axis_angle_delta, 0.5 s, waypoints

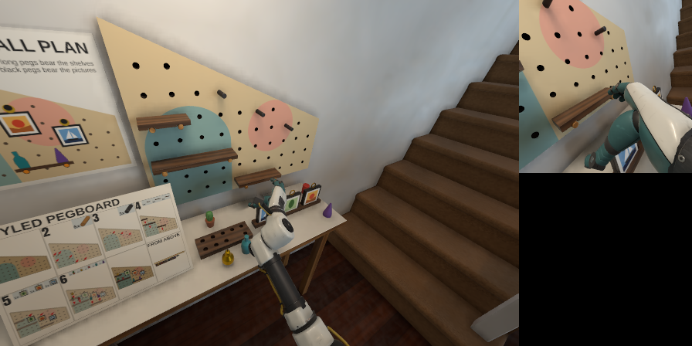R 609 -361 185, 89 8 -45, 27 -89 37, 96, tips 15 -19 119, 21 113 120, 4 113 121, -12 114 118, -28 111 97. Base. Head -30 27. Camera 132 -49 645, 71 -44 -55, -49 -87 6

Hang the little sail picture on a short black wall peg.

position: -2.7 -3.5 -6.4; rotation: 0.67 -0.31 -0.68 21.0; thumb: 0.0 -0.1 -0.1; index: 0.0 0.0 0.0; middle: 0.0 0.0 0.0; ring: 0.0 0.1 0.0
base: 0.0 0.0 0.0
head: 0.1 0.1
